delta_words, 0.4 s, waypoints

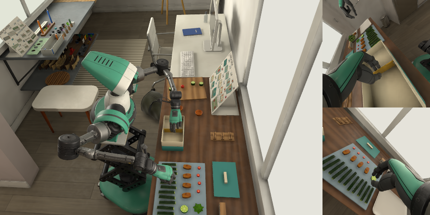R -57 1157 698, 0 100 0, 100 0 9, 11, tips 15 33 125, 24 60 125, 6 60 125, -10 40 66, -21 39 60. L -9 1271 1130, 0 100 -7, 9 7 99, 13, tips 15 -33 124, 23 -61 125, 6 -60 125, -10 -40 63, -22 -39 58. Base. Camera 2214, -5 69 72, 100 7 0

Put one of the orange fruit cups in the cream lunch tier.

R right 0 open 1t500500500r500500500l500500499 L up 3 open 1t500500500i500500500m500500500r500500503l501500502 B500500500
